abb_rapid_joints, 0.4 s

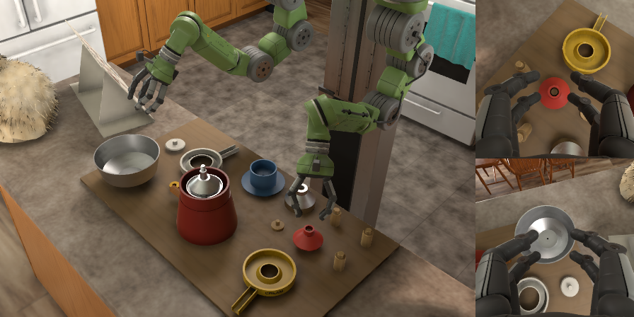R joints 7 -18 74 79 135 117 -123, 584 -285 250, 62 -18 -76, -27 -96 1, 45, tips 18 -30 146, 18 31 147, -18 31 146, -18 -30 147. L joints -1 -41 67 94 124 108 -93, 481 282 133, 48 36 -80, 59 -81 0, 42, tips 18 29 147, 18 -29 147, -18 -29 146, -18 28 147. Torso joints 799. Base. Camera 1249 840 1057, -53 -57 -63, -72 69 -1
T_ROB_R: MoveAbsJ [6.9,-17.7,74.0,78.8,134.8,117.0,-123.2], vmax, fine, tool0;
T_ROB_R: g_MoveTo 44.7;
T_ROB_R: Set_thumb [18.5,-30.1,146.5];
T_ROB_R: Set_index [18.4,30.5,146.8];
T_ROB_R: Set_middle [-18.4,30.6,146.4];
T_ROB_R: Set_ring [-18.4,-30.5,146.6];
T_ROB_L: MoveAbsJ [-1.0,-40.9,66.9,94.0,123.9,108.3,-93.2], vmax, fine, tool0;
T_ROB_L: g_MoveTo 41.9;
T_ROB_L: Set_thumb [18.5,29.3,146.9];
T_ROB_L: Set_index [18.4,-28.6,146.6];
T_ROB_L: Set_middle [-18.4,-28.8,146.4];
T_ROB_L: Set_ring [-18.4,28.3,146.8];
Set_torso [799.0];
Set_base [0.0,0.0,0.0];

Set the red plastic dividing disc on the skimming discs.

T_ROB_R: g_MoveTo 44.6;
T_ROB_R: Set_index [18.4,30.5,146.9];
T_ROB_R: Set_middle [-18.4,30.5,147.1];
T_ROB_R: Set_ring [-18.4,-30.8,147.1];
T_ROB_L: MoveAbsJ [0.0,-38.4,61.2,92.1,127.7,101.2,-88.8], vmax, fine, tool0;
T_ROB_L: g_MoveTo 42.2;
T_ROB_L: Set_thumb [18.5,28.4,146.5];
T_ROB_L: Set_index [18.4,-29.0,146.7];
T_ROB_L: Set_middle [-18.4,-29.3,146.1];
T_ROB_L: Set_ring [-18.4,28.7,146.9];
Set_base [0.0,0.1,0.0];
